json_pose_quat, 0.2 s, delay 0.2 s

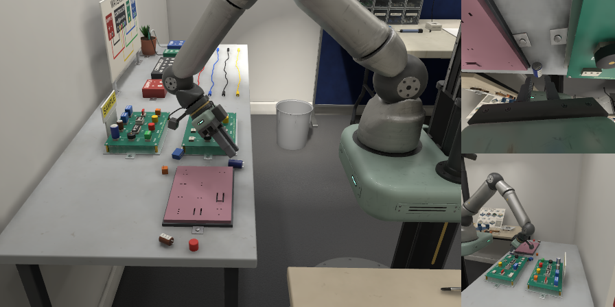R 427 3 46, -61 26 -75, -16 -97 -20, 26. Base. Camera 409 906 559, 2 -87 -50, -100 -2 0
{"arm": {"position": [0.427, 0.003, 0.046], "rotation": [0.124, -0.934, 0.042, 0.332], "gripper": 0.026}, "base": [0.000, 0.000, 0.000]}

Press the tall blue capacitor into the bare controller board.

{"arm": {"position": [0.427, 0.004, 0.036], "rotation": [0.126, -0.934, 0.046, 0.331]}}
